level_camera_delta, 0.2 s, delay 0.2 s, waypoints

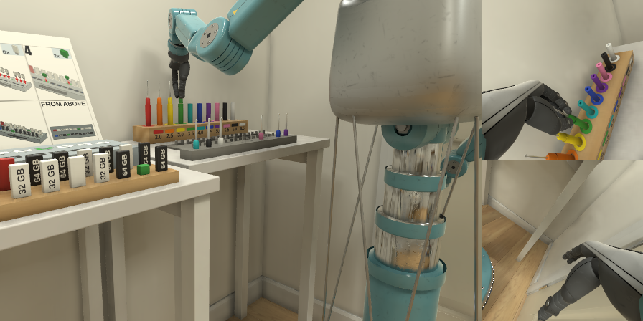R 533 392 1109, 0 100 1, -61 -1 80, 96, tips 15 -12 123, 21 106 124, 4 106 125. L -184 24 1157, -1 100 3, 36 3 -93, 4, tips 15 -37 124, 24 -56 125, 6 -56 125. Base. Camera 962, 0 19 98, 100 -2 0

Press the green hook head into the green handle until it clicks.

R501501500499501500500t500500500i500500500 L500518498500501500496t500499500i500503500m501502500 B500501500
